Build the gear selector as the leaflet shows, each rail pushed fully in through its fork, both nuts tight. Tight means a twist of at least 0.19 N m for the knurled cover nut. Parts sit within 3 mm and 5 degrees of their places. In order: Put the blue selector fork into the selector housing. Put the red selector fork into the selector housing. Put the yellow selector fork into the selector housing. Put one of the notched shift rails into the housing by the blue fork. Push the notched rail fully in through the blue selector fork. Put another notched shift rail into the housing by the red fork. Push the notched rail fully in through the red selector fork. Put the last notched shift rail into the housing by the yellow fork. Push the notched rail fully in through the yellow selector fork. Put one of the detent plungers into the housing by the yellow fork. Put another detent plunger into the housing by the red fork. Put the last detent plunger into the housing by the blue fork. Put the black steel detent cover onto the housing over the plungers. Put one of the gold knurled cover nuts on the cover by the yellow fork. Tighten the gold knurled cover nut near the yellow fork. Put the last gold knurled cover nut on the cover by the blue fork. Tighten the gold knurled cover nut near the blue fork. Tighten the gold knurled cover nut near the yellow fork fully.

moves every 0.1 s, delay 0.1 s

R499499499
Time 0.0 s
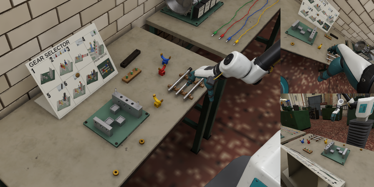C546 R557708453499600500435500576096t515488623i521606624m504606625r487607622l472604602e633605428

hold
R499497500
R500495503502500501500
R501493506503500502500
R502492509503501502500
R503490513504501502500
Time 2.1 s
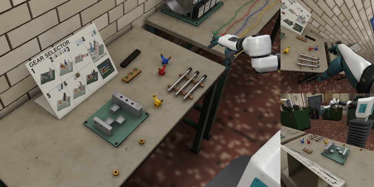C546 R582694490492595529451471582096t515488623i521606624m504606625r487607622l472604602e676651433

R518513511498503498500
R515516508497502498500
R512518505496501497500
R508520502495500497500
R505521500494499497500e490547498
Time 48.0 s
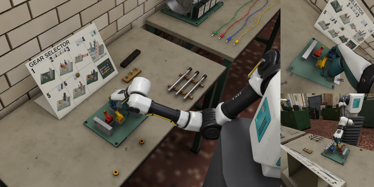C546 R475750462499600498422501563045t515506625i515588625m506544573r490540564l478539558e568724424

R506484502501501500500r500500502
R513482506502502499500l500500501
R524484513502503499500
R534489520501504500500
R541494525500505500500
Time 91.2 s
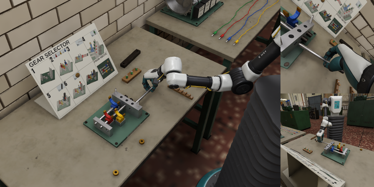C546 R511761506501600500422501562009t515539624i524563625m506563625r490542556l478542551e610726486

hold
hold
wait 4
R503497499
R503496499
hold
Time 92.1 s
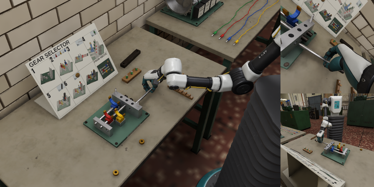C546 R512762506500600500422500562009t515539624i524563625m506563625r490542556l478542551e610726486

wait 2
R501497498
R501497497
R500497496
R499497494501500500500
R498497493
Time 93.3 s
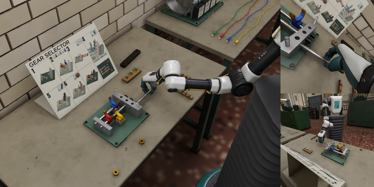C546 R509761502501600501422500562009t515539624i524563625m506563625r490542556l478542551e608725482

hold
hold
hold
R499498497
R497498494
R493497489
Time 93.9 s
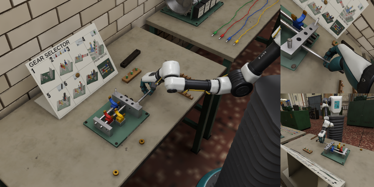C546 R508761501501600501422500562009t515539624i524563625m506563625r490542556l478542551e607725481

R490496486
R487497483
R487498481
R487497481
R488497483
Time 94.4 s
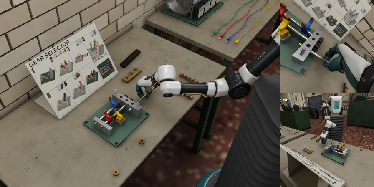C546 R502761494501600501422500562009t515539624i524563625m506563625r490542556l478542551e601721475

R492497488i498492498m500493497
R496497492
R499497496
R500497498
hold
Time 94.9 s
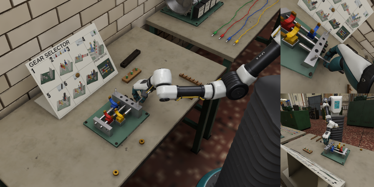C546 R499761489501600501422500562009t515539624i523563625m506563625r490542556l478542551e599720472

hold
R501498499t501507498i500496499m500497499
Rt501500500i500500501m500499500
Rt500498500i500502500m500502500
Rt500496500i499504500m500504500
Rt500488499i500508499m500509499r500499502l500499501
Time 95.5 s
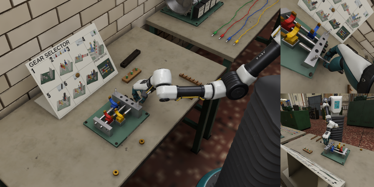C546 R499761489500600501422500562013t515536625i523564626m506564625r490542556l478542551e598720472

Rt500489500i500506500m500506500r500497503l500498505
Ri501501500m500501500r500498506l500499504
Rl501498504
R502498501r500500503l501499504
R505498505m500499500r500500502l501499504
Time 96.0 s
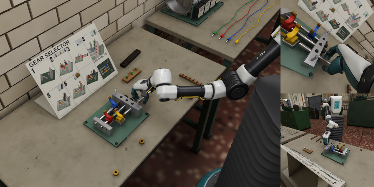C546 R499761489500600501422500562029t515525624i524569626m506569625r490540562l479539556e599720472

R511499514r500500502
R518499524499500500500r500500502
R525500533r500500502
R531500539
R534500538
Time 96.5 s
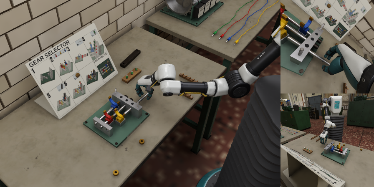C546 R507762501500600500422500562028t515525624i524569626m506568625r490540565l479539559e607725483

R534499533
R529499520
R522499506
R511499494
R501498488
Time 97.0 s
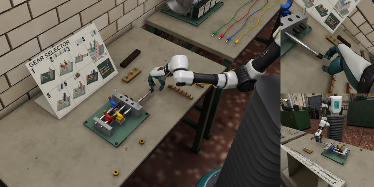C546 R521762512500600500422500562028t515525624i524569626m506568625r490540565l479539559e619729492

R494498485
R490496484
R487495483
R487495482
R486496481
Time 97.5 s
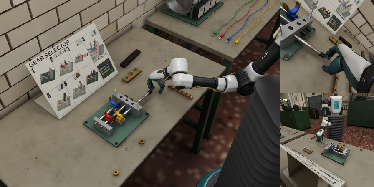C546 R517761505501600500422500562028t515525624i523569626m506568625r490540565l479539559e614728484

R486497480
R485498480i500499499
R485499480
R485498480
R485498480
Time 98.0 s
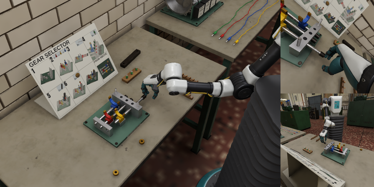C546 R509761495501600500422500562028t515525624i523568625m506568625r490540565l479539559e607725476

R486498480i501501500
R487498482
R490498485
R492498489i500500501
R495499492
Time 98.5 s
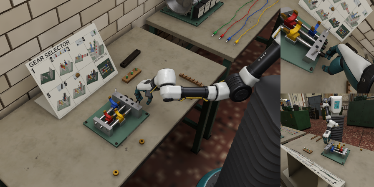C546 R502761487501600500422500562028t515525624i524568625m506568625r490540565l479539559e601721470

R497498494
hold
hold
Ri501501500
hold
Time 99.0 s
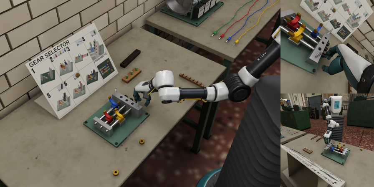C546 R501761485501600500422500562028t515525624i523568626m506568625r490540565l479539559e600720470

hold
R502497500t500503500i500498500m500499500
R503496502t500508498i500496499m500497499r500501499l500500499
R506492507500498501500t501513497i500493498m500494498r500500497l500500497
R508488513500497500500t501513496i499492498m500493498l501500497
R510487522500494500500t501509498r500500497
R511488530500490500500t499491503i501504502m500503502r500500502l500500502
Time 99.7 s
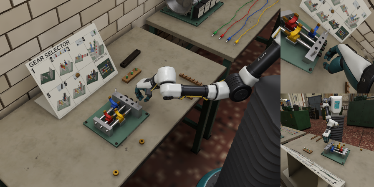C546 R503757491500600500419500559006t516540621i523560624m506561623r490540562l479539556e603722474

R511492536500486500500i501506502r500500502l500500502
R509495537500485500500
R507497529500488500500r500500502l500500501
R505498518500492500500l500500501
R503498508l500500501
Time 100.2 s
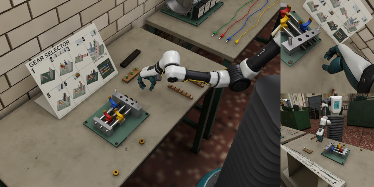C546 R507756507500600500409500540022t515528625i524565626m506566625r490540566l479539559e608725491

hold
hold
hold
hold
B501496500
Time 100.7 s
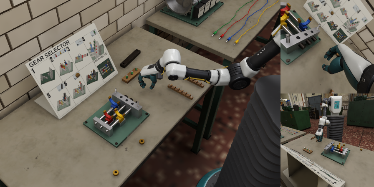C546 R507756507500600500408500540022t515528625i524565626m506566625r490540566l479539559e608725492

B506485500
B514472500
B519460500
B522453499
B522453499
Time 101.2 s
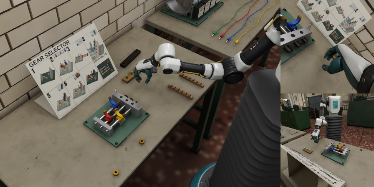C546 R498755523500600500408500540022t515528625i524565626m506566625r490540566l479539559e598724508

B520459500
B515469500
B508484500
hold
hold
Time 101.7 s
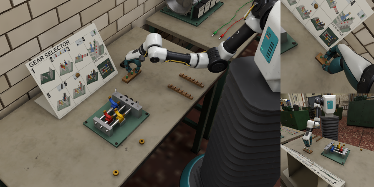C546 R489756536500600500408500540022t515528625i524565626m506566625r490540566l479539559e591725519

hold
hold
hold
hold
hold
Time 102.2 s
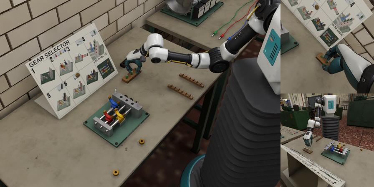C546 R490756536500600500408500540022t515528625i524565626m506566625r490540566l479539559e590725520

hold
hold
hold
hold
R502499505500498500500
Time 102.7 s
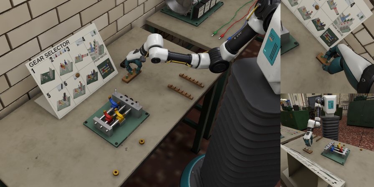C546 R490756535500600500408500540022t515528625i524565626m506566625r490540566l479539559e590725520

R503499511500495500500
R505500520500491500500
R507501528500489501500
R508502533500487501500
R508502532500487500500
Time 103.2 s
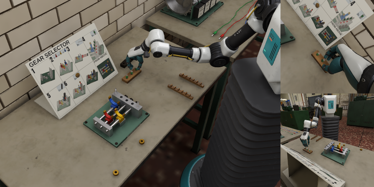C546 R492757547500600500403500525022t515528625i524565626m506566625r490540566l479539559e594723534

R506500525500489500500
R504499516500493500500
R503499507
R502499501500499500500
hold
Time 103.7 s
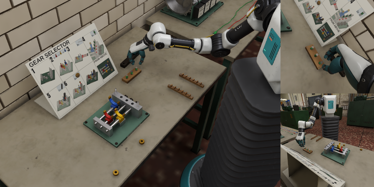C546 R494758555500600500401500514022t515528625i524565626m506566625r490540566l479539559e597720543

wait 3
R500498499
hold
R500499499
R500499499
hold
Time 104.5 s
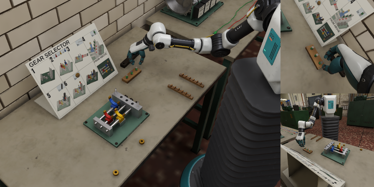C546 R493758555500600500401500514022t515528625i524565626m506566625r490540566l479539559e597720543

hold
hold
R501501498
R502504497
R502508497
R501511497
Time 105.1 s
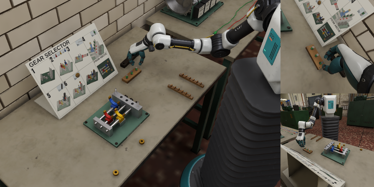C546 R494759554500600500401500514022t515528625i524565626m506566625r490540566l479539559e597721542

R501512498
R501511498
R501507498
R501503499
hold
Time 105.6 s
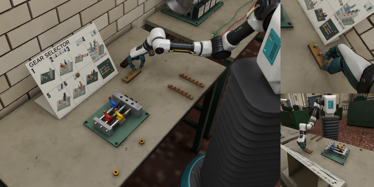C546 R494765553500600500401500514022t515528625i524565626m506566625r490540566l479539559e597722540

hold
R500498499
hold
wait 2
Rt500506500i500494500m500495500
hold
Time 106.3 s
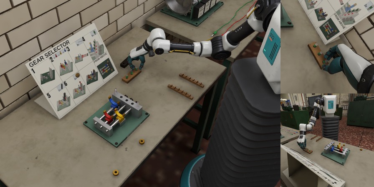C546 R494765554500600500401500514022t515528625i524565626m506566625r490540566l479539559e597722540

Rt500506500i500494500m500495500
Rt500506500i500494500m500495500
Rt500506500i500494500m500495500
Rt500506500i500494500m500494500
Rt500503499i500498499m500499499
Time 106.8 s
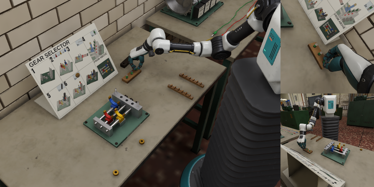C546 R494765554500600500401500514005t515536625i524556626m506558626r490540566l479539559e597722540

Rt501507497i499497498m500498498r500501498l500501499
Rr500500497l500500498
R501495499t501508498i499496499m500495499l501500497
R501491498i499495499r500500497l501500497
R501483495500498500500
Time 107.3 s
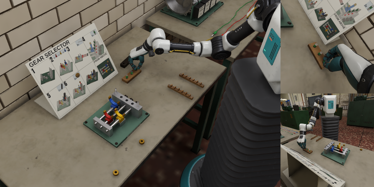C546 R494764554500600500401500514004t515538625i524555626m506557626r491540563l479539557e597722540

R500478489500495500500
R499475475500488500500i499496499r499501498l500501499
R498476461500481500500
R497480449500474500500
R496484444500471500500
